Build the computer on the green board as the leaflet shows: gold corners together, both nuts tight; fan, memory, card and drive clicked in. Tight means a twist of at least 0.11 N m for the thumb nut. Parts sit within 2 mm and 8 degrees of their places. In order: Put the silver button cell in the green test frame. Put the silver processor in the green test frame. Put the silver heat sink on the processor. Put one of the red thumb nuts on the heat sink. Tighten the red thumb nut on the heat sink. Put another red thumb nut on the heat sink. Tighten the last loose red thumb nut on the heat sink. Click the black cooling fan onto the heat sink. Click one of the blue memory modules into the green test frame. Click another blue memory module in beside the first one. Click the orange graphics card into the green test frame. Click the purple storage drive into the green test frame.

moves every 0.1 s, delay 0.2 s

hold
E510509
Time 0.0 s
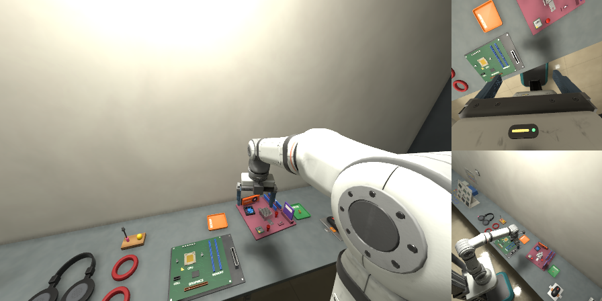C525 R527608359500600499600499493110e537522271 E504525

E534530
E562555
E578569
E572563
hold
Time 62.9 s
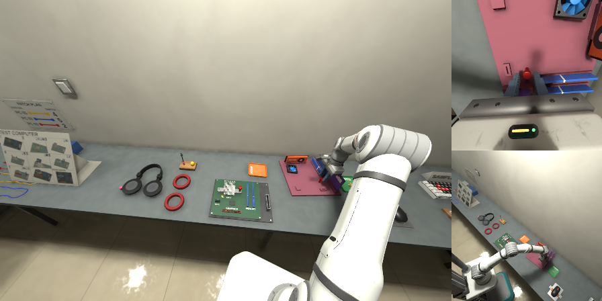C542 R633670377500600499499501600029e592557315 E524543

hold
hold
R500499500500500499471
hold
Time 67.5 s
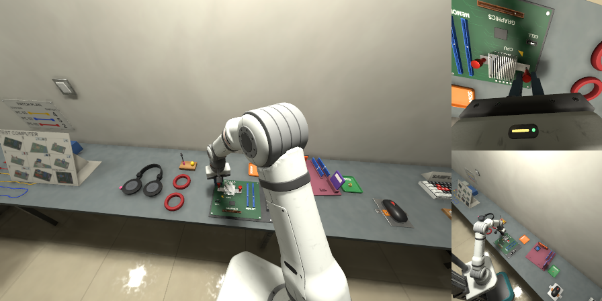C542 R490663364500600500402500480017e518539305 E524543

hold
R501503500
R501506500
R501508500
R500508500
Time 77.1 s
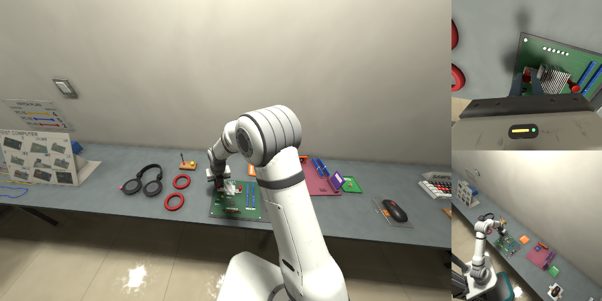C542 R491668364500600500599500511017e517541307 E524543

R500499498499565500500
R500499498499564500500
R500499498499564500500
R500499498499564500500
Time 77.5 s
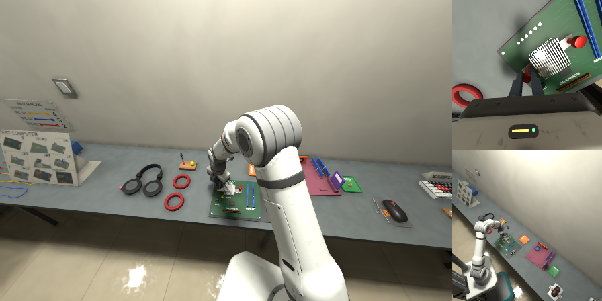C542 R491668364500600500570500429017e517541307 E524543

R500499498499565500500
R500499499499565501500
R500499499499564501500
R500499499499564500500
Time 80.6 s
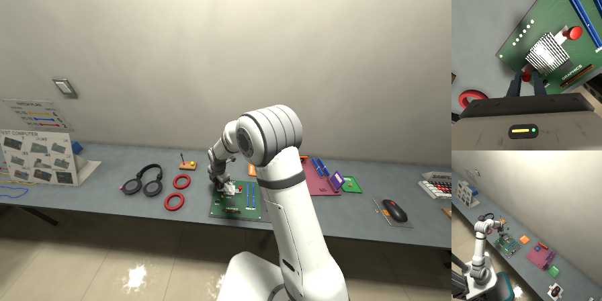C542 R491668364499600499576500435024e518541307 E524543

R500500500501435500500
R500499499501435500500
R500500499500436500500
R500500500500436500500
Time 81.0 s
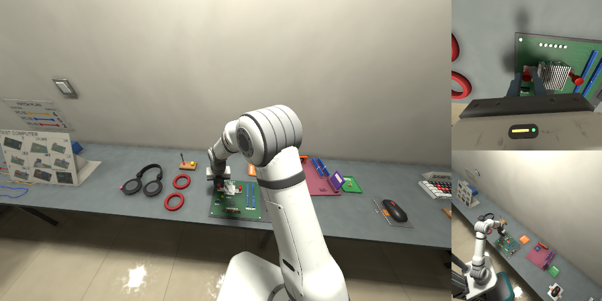C542 R491668364500600499595500530024e518541307 E524543

R500500500500436500500
R500500500501435500500
R500500500501435500500
R500500500500436500500
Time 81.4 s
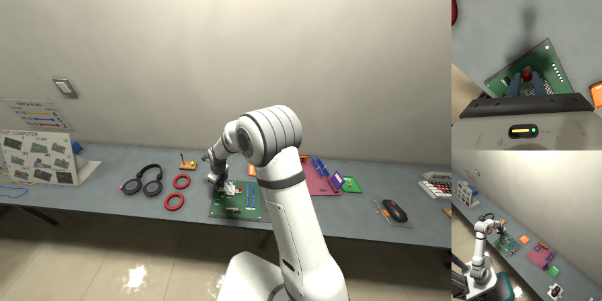C542 R491668364500600499537501593024e518541307 E524543

R500499500500436500500
R500500500500436500500
R500500500501436500500
R500500500501436500500
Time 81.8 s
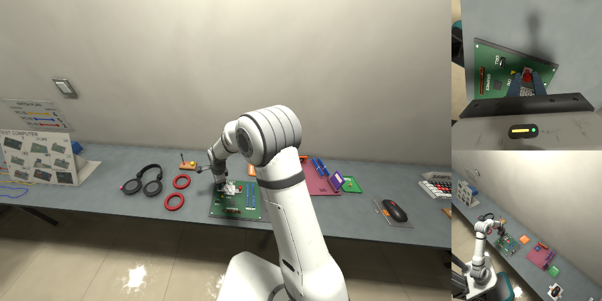C542 R491668364500600499460501592024e517541307 E524543

R500499500500435501500
R500499500500435500500
R500500500500449500476
R500500500500473500500
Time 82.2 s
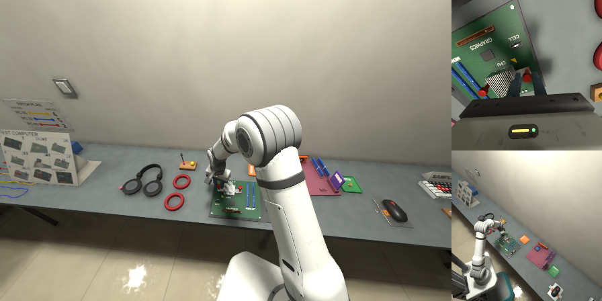C542 R491668364500600499403500526024e518541307 E524543

hold
hold
hold
hold
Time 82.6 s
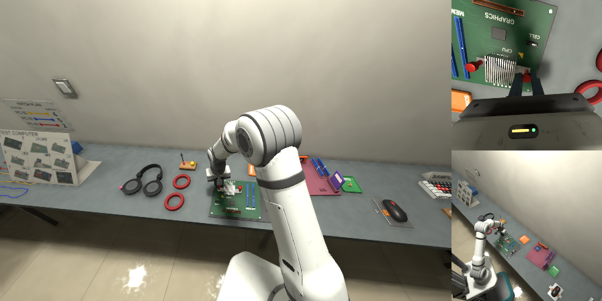C542 R491668364500600499402500480017e517541307 E524543

R500500500500513500500
R500500500500537500500
R500500500500556500500
R501500500500564500500
R501500500500564500500
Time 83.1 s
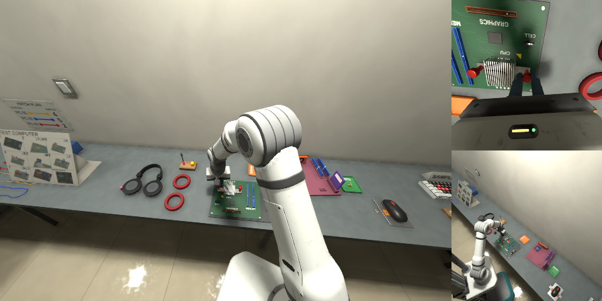C542 R491668364500600499400500501017e517541307 E524543

R501500500500564500500
R501500500499564500500
R502500499499565500500
R502500499499565500500
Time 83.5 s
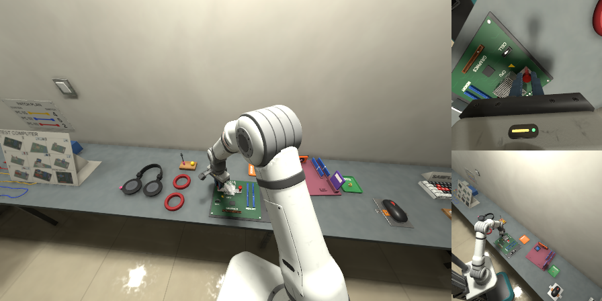C542 R490668364500600499438501578017e518541307 E524543

R502500499499564500500
R502500499499564500500
R502500498499565500500
R502500498498565500500
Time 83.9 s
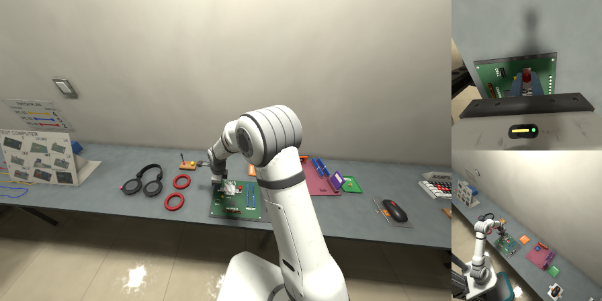C542 R490668364500600500522501597017e518541307 E524543

R502500498498564500500
R501500498498564500500
R501500498499564500500
R501500498499565500500
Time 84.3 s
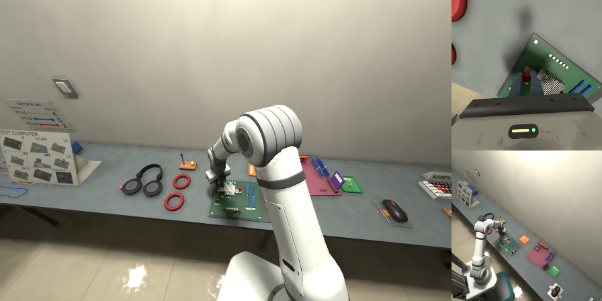C542 R491668364500600500594500533017e518541307 E524543

R501500498499565500500
R500500498499564501500
R500500498499564501500
R500500498499564501500
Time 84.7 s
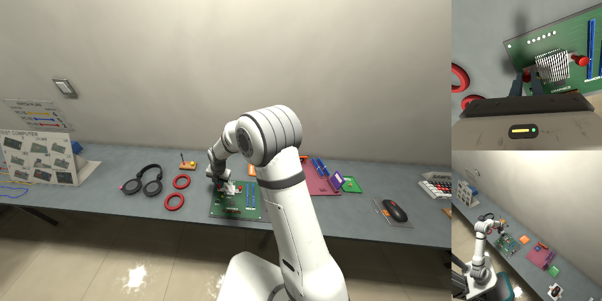C542 R491668364500600500590500456017e518541307 E524543

R500500498499565501500
R500500498499565501500
R499500499499564500500
R499500499499564500500
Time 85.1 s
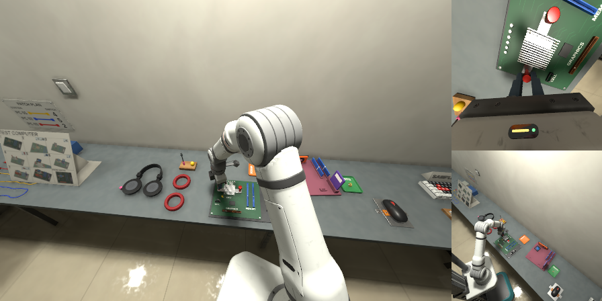C542 R491668364500600500522500402017e518541307 E524543

R500500499499564500500
R500500499499551500500
R500500499499527500500
hold
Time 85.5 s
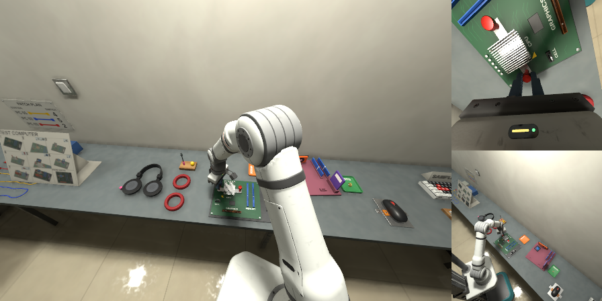C542 R491668364500600500438500422017e517541307 E524543

R500500500500501500500
hold
hold
hold
hold
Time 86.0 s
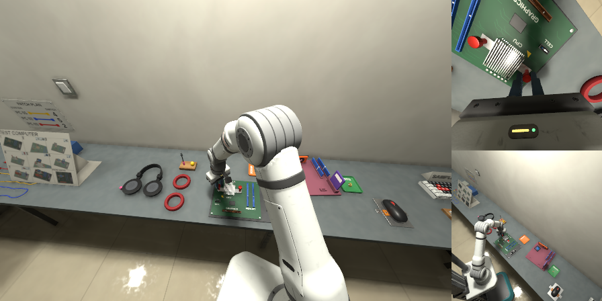C542 R491668364500600500421500439017e517541307 E524543

R500501500
hold
hold
R500501500500500501510
R500501500500500501507
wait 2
R500500500500488500500
R500500500500467500500
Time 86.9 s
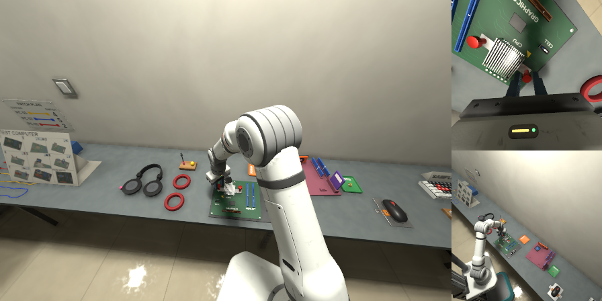C542 R491668364500600500421499439024e518541307 E524543

R500500500500451500500
R500499500500445500500
R500499500501444500500
R500500500501443500500
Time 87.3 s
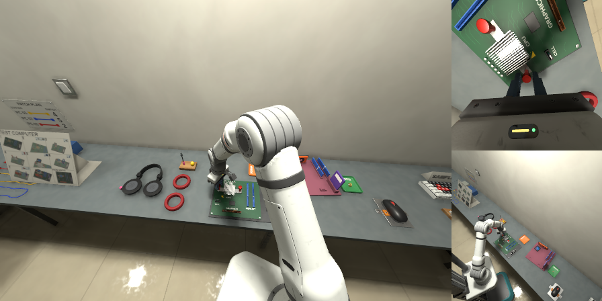C542 R491668364500600499449499414024e518541307 E524543

R500500499500443500500
R500500500500443500500
R500500500500444500500
R500500500500444500500
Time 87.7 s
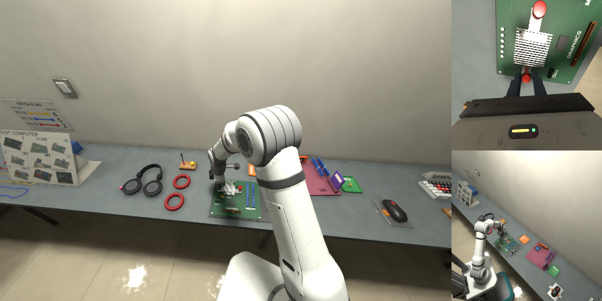C542 R491668364500600499525499403024e518541307 E524543

R500500500500443500500
R500500500501443500500
R500499500501444500500
R500499500500444500500
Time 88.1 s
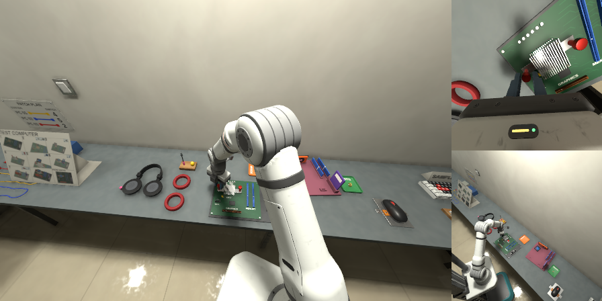C542 R491668364500600499587499450024e517541308 E524543

R500500500500455500476
R500501500500476500500
hold
hold
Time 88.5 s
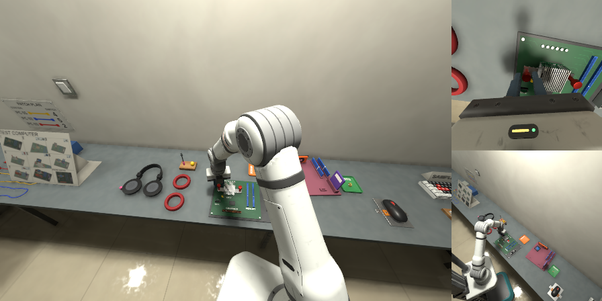C542 R491669364500600499597500525023e517541307 E524543

hold
R500499500500500500500
R500499500500512500500
R500499500500534500500
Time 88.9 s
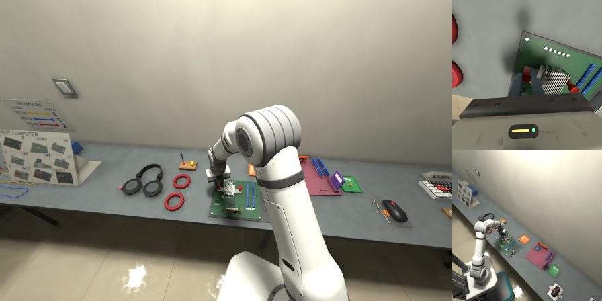C542 R491669364500600499596500527017e517541308 E524543

R500499500499552500500
R501499500499558500500
R501499500500559500500
R501499500500559500500
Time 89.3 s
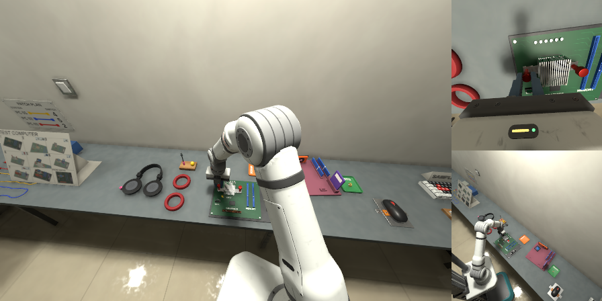C542 R491669364500600499597500478017e517541308 E524543

R501499500500559500500
R501500499500559500500
R501500499500559500500
R501500499500560500500
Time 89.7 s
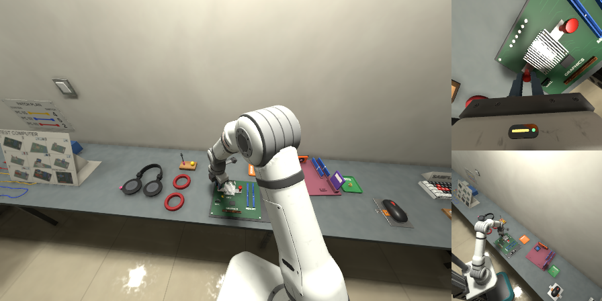C542 R490669364500600499550499414016e517541308 E524543

R501500499499548500500
R501500499500526500500
hold
R500500499500502500500
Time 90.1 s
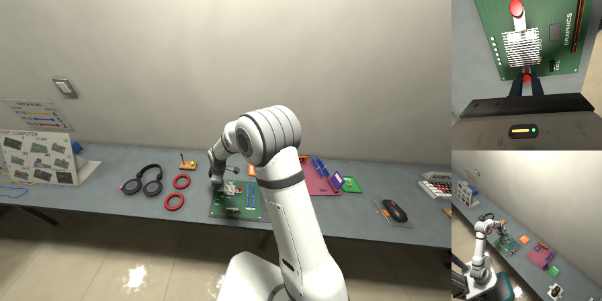C542 R491669364500600499482499402017e517541308 E524543

hold
R500500499500501500510
R500500499500501500508
hold
hold
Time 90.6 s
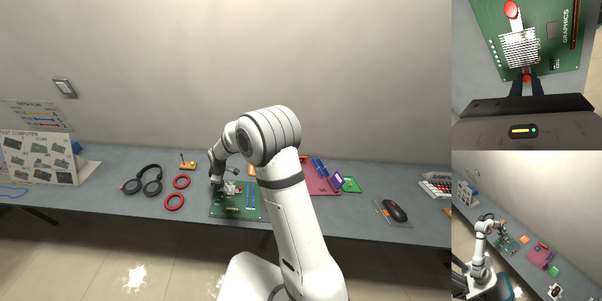C542 R491669364500600500479500402018e517541307 E524543

hold
hold
R501492500
R504485501500498500500
R516478505500493500500
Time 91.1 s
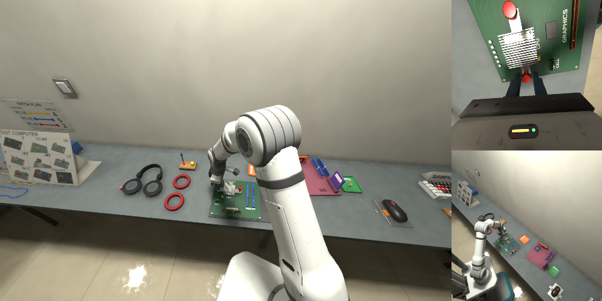C542 R491669364500600500479500402025e517541307 E524543

R529478510500488500540
R546486516500481500540
R558496519500476500540
R565504522500473500539
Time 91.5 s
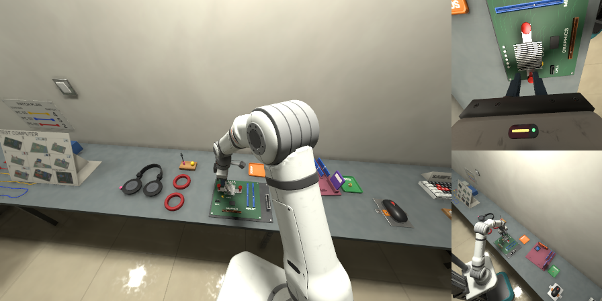C542 R498660367500600500490500400026e522537305 E524543

R566506522500472499500
R566506522500472499500
R565505523501472499500
R566505523501472500500
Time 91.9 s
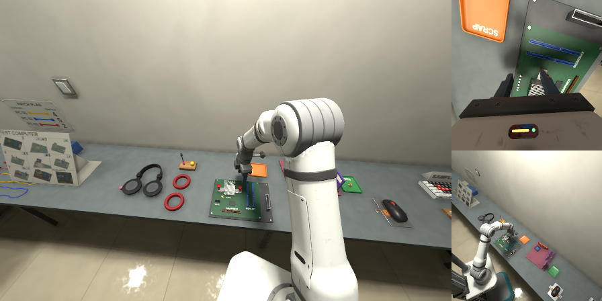C542 R524662375499600499528499404062e534538309 E524543

R566505522500472499500
R566505522500472499500
R566505522500471499500
R566505522500471500500
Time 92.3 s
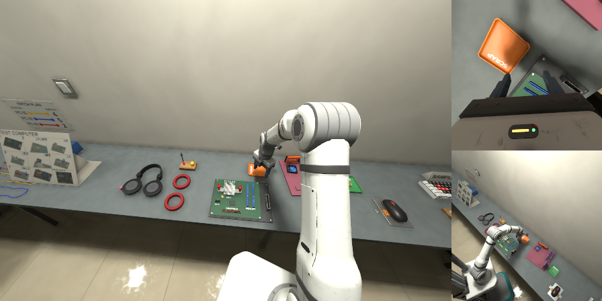C542 R551664384499600499562499421069e547542315 E524543

R565505522501472500500
R565505522501473499500
R563505521500473499500
R555506518500476499500
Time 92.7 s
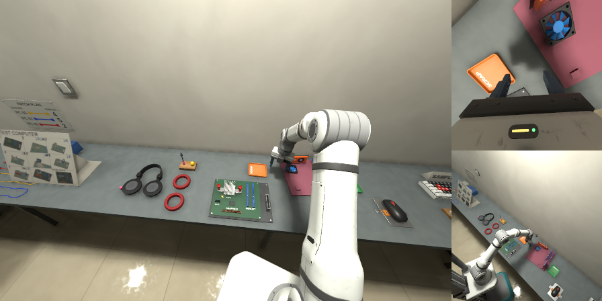C542 R577666393499600499587501451069e561549321 E524543

R544507515500481499500
R529509510501487499500
R516510505500493500500
R506507502500497500500
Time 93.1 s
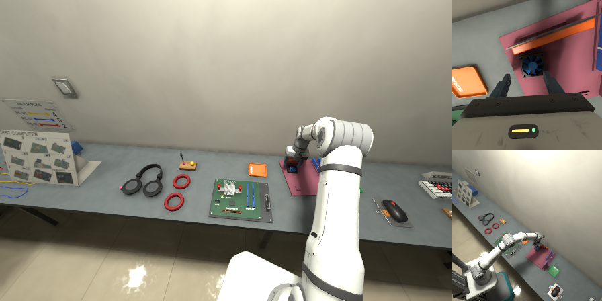C542 R598668400500600499598500480069e572559325 E524543

hold
hold
hold
hold
